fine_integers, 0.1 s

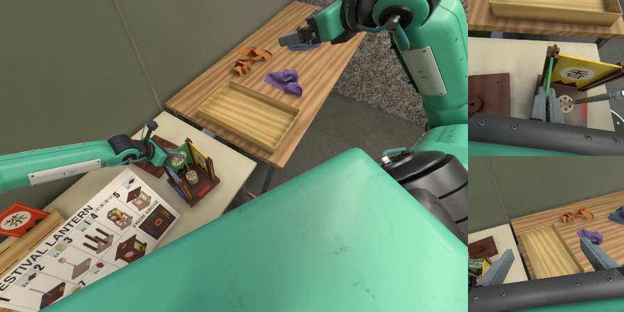R 469 -400 594, 85 0 -53, 14 -97 22, 110. L 582 -17 185, 20 -60 -77, -95 -32 0, 3. Base. Camera 116 -34 801, 48 -25 -84, -46 -89 0
46910,-39958,59377,26249,3494,14501,11000,58231,-1715,18458,21407,-15405,7598,313,0,0,0

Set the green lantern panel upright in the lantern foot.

46905,-39958,59356,26238,3501,14506,11000,58241,-1758,18197,21407,-15387,7653,13,-5,-13,-7
